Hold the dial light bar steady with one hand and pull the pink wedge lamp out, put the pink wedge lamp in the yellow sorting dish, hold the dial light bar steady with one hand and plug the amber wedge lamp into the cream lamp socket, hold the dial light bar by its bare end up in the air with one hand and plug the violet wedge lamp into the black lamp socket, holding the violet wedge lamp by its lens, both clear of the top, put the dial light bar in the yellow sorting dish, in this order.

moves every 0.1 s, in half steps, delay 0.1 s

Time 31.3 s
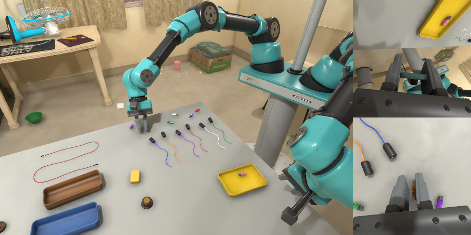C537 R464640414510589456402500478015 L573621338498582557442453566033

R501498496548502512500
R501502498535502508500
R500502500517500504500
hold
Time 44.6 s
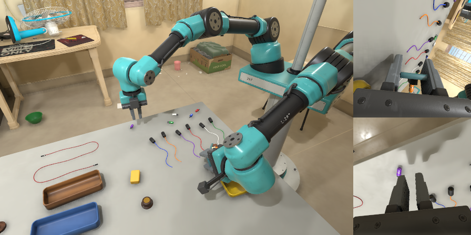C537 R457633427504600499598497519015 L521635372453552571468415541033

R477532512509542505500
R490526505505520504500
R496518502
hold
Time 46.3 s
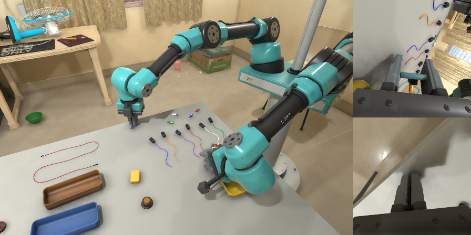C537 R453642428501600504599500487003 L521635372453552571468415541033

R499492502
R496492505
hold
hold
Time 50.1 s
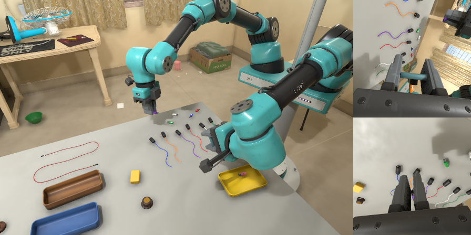C537 R475619416508599490543506590009 L521611371453552571468415541033

R566456459478394508500 L501474498
R564458462477396509500 L498484499
R564462462475398511500
R564462462474400512500
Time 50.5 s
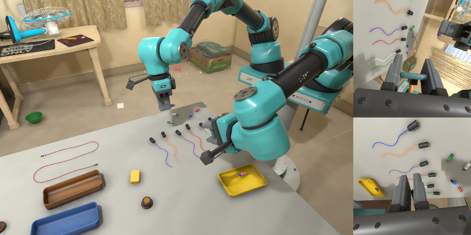C537 R489610407514597482466522591009 L521605371453552571468415541033

R564466462474402515500
R564468462473400516500
R565470461469400518500
R565472461469402518500
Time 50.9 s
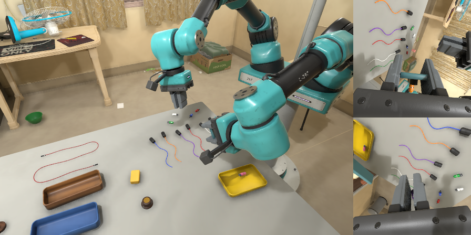C537 R503602399520595475411528537009 L521605371453552571468415541033

R564474462468404520500
R562476464466406521500
R562478464464406524500
R565480461461404525500
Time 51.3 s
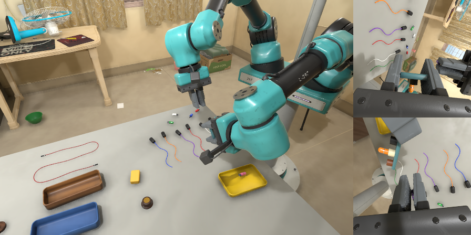C537 R518596391527591469409514461009 L521605371453552571468415541033

R564482462462410523500
R561486462464416524500
R553496466468430523500
R542510472477452515500
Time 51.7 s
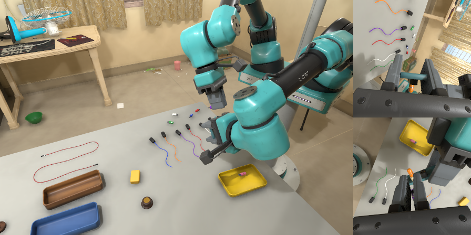C537 R532592382534587465456482412009 L521605371453552571468415541033

R532520477486472507500
R521528481495488503500
R513526488
R506520492
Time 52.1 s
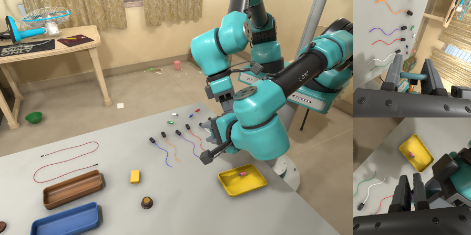C537 R539596377536586463480469407009 L521605371453552571468415541033

R504512495
hold
hold
hold
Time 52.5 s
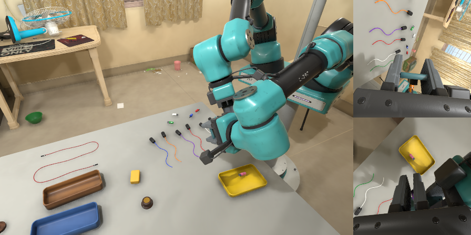C537 R540599376536586463480469407009 L521605371453552571468415541033

R495498496
R491498492500500497500
R491502495
R493504499
R493502502
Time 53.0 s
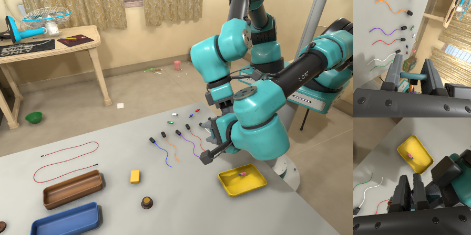C537 R539599375537585463480469407009 L521605371453552571468415541033

R493504502
R492504504
R490504502
R493504502
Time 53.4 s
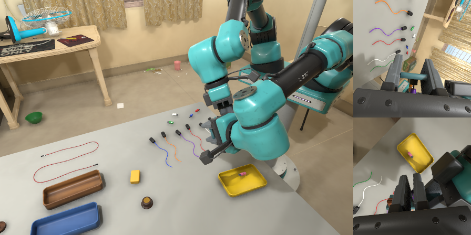C537 R537600375538585463480469407009 L521605371452552571468415541033

hold
R496502502
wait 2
R493504502502500501500
R489506504
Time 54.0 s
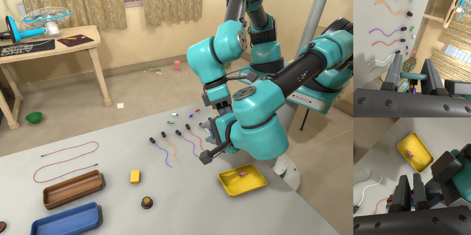C537 R537600375538585463480469407009 L521605372452552571468415541033

R486508504
R486506504 L507496498
R489506504
hold
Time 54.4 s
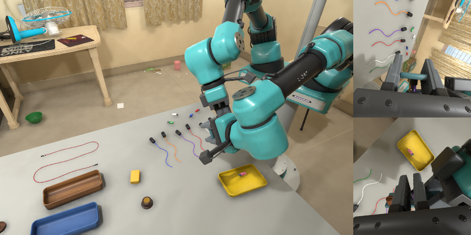C537 R535601376538585463480469407009 L521605372452552570468415541033

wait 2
R500498500
R507496498
R507496498
hold
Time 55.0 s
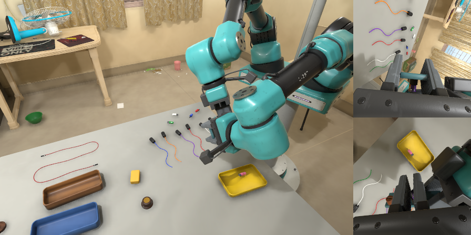C537 R536600375537585463480469407009 L521605372452552571468415541033

hold
L500500500500500500510
L500500500500500500509
hold
